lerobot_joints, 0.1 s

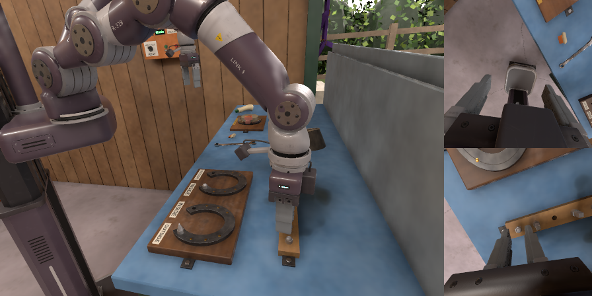R joints 56 70 -11 78 0 44 -3, 346 -615 67, -1 1 -100, 80 60 0, 26. L joints -9 35 2 90 0 53 9, 508 113 238, 0 0 -100, 0 -100 0, 94. Torso joints 817. Base. Camera 73 -873 390, 45 80 -40, 85 -52 -8
{"right_j1.pos": 56.2, "right_j2.pos": 69.9, "right_j3.pos": -10.7, "right_j4.pos": 77.7, "right_j5.pos": 0.1, "right_j6.pos": 43.9, "right_j7.pos": -2.9, "right_grip.pos": 27, "left_j1.pos": -9.4, "left_j2.pos": 34.9, "left_j3.pos": 2.2, "left_j4.pos": 89.6, "left_j5.pos": 0.0, "left_j6.pos": 53.2, "left_j7.pos": 9.3, "left_grip.pos": 100, "t1.pos": 817.4, "forward.pos": 0.0, "left.pos": 0.0, "turn_left.pos": 0.0}

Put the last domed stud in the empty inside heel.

{"right_j1.pos": 55.9, "right_j2.pos": 71.9, "right_j3.pos": -10.8, "right_j4.pos": 74.8, "right_j5.pos": -0.2, "right_j6.pos": 44.3, "right_j7.pos": -10.3, "right_grip.pos": 27, "left_j1.pos": -9.3, "left_j2.pos": 34.8, "left_j3.pos": 2.3, "left_j4.pos": 89.7, "left_j5.pos": 0.0, "left_j6.pos": 53.2, "left_j7.pos": 9.3, "left_grip.pos": 100, "t1.pos": 817.4, "forward.pos": -0.1, "left.pos": 0.0, "turn_left.pos": 0.0}
